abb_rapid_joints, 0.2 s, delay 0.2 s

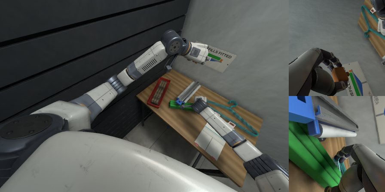R joints 38 31 -61 87 -1 -68 38, 621 -223 60, 16 -47 -86, 98 21 7, 68, tips 15 5 124, 24 88 126, 6 88 125, -10 40 66, -22 39 60. L joints 58 13 -42 94 53 -61 -65, 652 -62 406, 81 -19 -56, 20 98 -4, 33, tips 20 -25 126, 26 -73 126, 3 -72 124, -10 -40 66, -21 -39 60. Torso joints 826. Base. Camera 118 27 708, 54 22 -81, 37 -93 0
T_ROB_R: MoveAbsJ [37.6,31.1,-61.3,87.0,-1.2,-68.0,37.6], vmax, fine, tool0;
T_ROB_R: g_MoveTo 67.7;
T_ROB_R: Set_thumb [15.3,5.2,124.1];
T_ROB_R: Set_index [23.7,87.7,125.6];
T_ROB_R: Set_middle [6.4,88.1,125.4];
T_ROB_R: Set_ring [-9.9,39.9,65.8];
T_ROB_R: Set_little [-21.6,38.8,59.5];
T_ROB_L: MoveAbsJ [58.3,12.6,-42.0,94.4,52.9,-61.4,-64.9], vmax, fine, tool0;
T_ROB_L: g_MoveTo 33.1;
T_ROB_L: Set_thumb [19.8,-24.6,125.9];
T_ROB_L: Set_index [25.7,-73.1,125.8];
T_ROB_L: Set_middle [3.0,-72.4,124.3];
T_ROB_L: Set_ring [-9.9,-39.9,66.1];
T_ROB_L: Set_little [-21.5,-38.8,59.9];
Set_torso [825.8];
Set_base [0.0,0.0,0.0];

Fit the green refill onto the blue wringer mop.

T_ROB_R: MoveAbsJ [36.6,28.7,-62.4,83.7,-3.8,-66.5,39.6], vmax, fine, tool0;
T_ROB_R: g_MoveTo 67.9;
T_ROB_R: Set_thumb [15.3,5.1,124.1];
T_ROB_R: Set_index [23.7,88.2,125.2];
T_ROB_R: Set_middle [6.4,88.0,125.2];
T_ROB_R: Set_ring [-9.9,39.9,65.6];
T_ROB_R: Set_little [-21.1,38.9,59.3];
T_ROB_L: g_MoveTo 18.1;
T_ROB_L: Set_thumb [23.4,-72.4,103.5];
T_ROB_L: Set_index [22.7,-49.8,118.9];
T_ROB_L: Set_middle [4.0,-51.6,116.4];
T_ROB_L: Set_ring [-10.0,-39.9,66.6];
T_ROB_L: Set_little [-21.3,-38.9,60.0];
Set_base [-0.1,0.1,0.0];
